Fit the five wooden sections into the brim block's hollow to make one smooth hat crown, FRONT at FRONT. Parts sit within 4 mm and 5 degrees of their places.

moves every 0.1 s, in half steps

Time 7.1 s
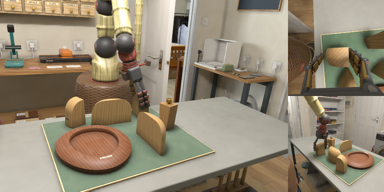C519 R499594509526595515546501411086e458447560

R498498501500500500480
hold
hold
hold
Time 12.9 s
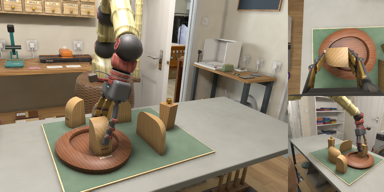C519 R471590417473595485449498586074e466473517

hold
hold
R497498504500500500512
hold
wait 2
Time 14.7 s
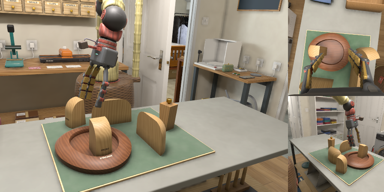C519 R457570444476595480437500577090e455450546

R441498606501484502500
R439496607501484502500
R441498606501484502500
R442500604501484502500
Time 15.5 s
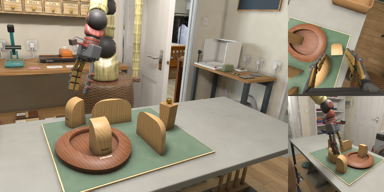C519 R438573479479595475423500564072e447440576

R497504506
R498498505500500500500
hold
hold
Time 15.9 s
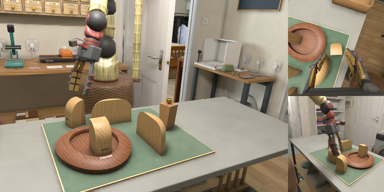C519 R438574479479595476423499564072e446440576

hold
R498498501
hold
hold
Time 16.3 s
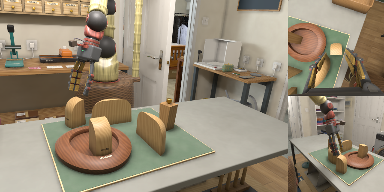C519 R438574479479595476423499564072e446440576

R494520497
R489544492501500502500
R485568485
R483572482500500500488
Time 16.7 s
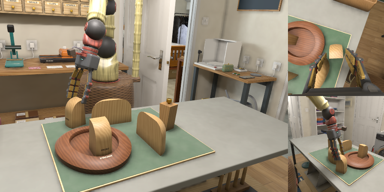C519 R436584477478595477423498564072e447443568

R485562485
R488542490498500501500
R494518497
hold
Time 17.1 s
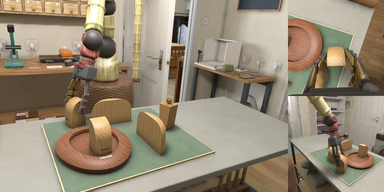C519 R434592475478595476423498564064e447447560

hold
R499498503500500500479
hold
hold
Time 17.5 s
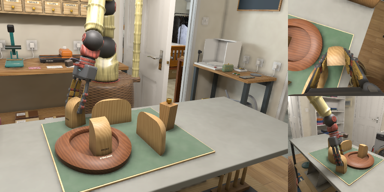C519 R434592475478595476423498564051e447447560

hold
hold
hold
hold
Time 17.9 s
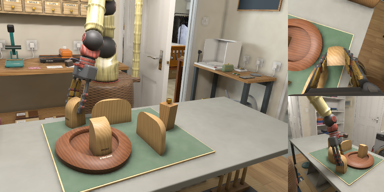C519 R434592475478595476423498564050e447447560

hold
hold
hold
R500498500
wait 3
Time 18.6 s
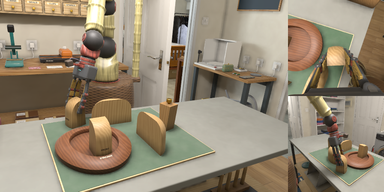C519 R434592475478595476423498564050e447447560

R502464499499504498500
R503430494499510498500
R511398483500530500500
R519392472500550500500
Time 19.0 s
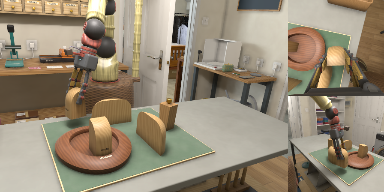C519 R436578472475595479433498574050e447444565

R527410461500566500500
R530438454500572500500
R529464453500576500500
R529474453500578500500
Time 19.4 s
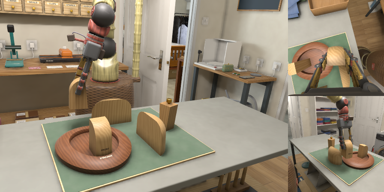C519 R442567463467594494478498597050e451445557

R529486457500578500500
R529490457498576501500
R529496457498576501500
R529498457497576499500
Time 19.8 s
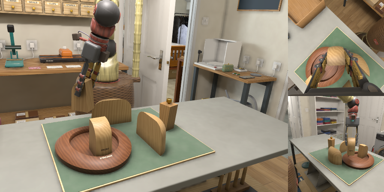C519 R448566454468594512532499595050e455453541

R529506457499576498500
R528512455499576498500
R528530455500574500500
R526546459498570501500
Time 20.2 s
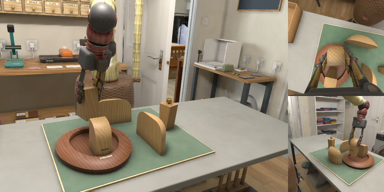C519 R455570444478594526576499565050e456463525

R517558473498550501500
R509556486497526499500
R502536499497510499500
R499512503
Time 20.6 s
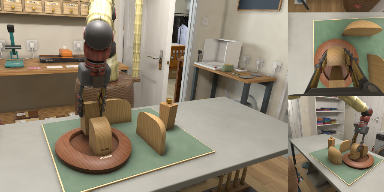C519 R457581441483594529586500550050e456471517

hold
R498498501
hold
hold
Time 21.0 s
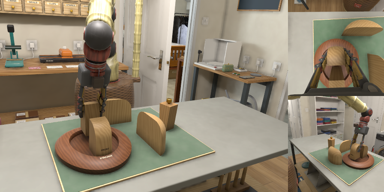C519 R457581441483594529586500550050e456471517

hold
hold
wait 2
R497500504502500499500
R496504505
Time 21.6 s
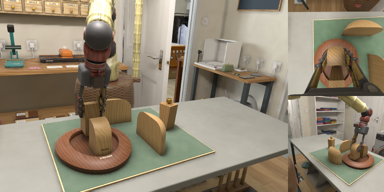C519 R457581441483594529586500551050e456472516

R496508505
R497506504
R497506504
R496506502
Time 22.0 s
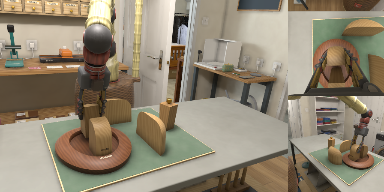C519 R456583441483594529586500550050e456472516

R496508502
R498506501
R499506503
R499508503
